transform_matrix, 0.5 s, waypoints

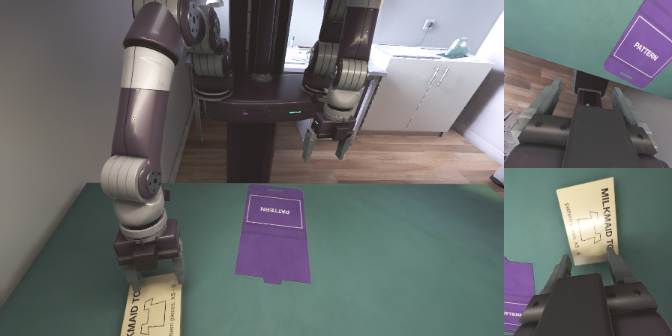R 582 -338 55, 21 0 -98, 0 -100 0, 68. L 337 97 128, 0 0 -100, 0 -100 0, 94. Base. Camera 814 -234 516, -74 19 -64, 20 98 6
right matrix: 0.978 0.004 0.208 0.582 0.004 -1.000 0.001 -0.338 0.208 0.000 -0.978 0.055; gripper: 0.068
left matrix: 1.000 0.000 -0.002 0.337 0.000 -1.000 0.001 0.097 -0.002 -0.001 -1.000 0.128; gripper: 0.094
base: 0.000 0.000 0.000

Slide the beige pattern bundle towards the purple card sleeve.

right matrix: 0.976 0.004 0.218 0.585 0.004 -1.000 0.004 -0.345 0.218 -0.003 -0.976 0.051
left matrix: 0.996 -0.087 -0.003 0.342 -0.087 -0.996 0.002 0.088 -0.003 -0.001 -1.000 0.126; gripper: 0.054
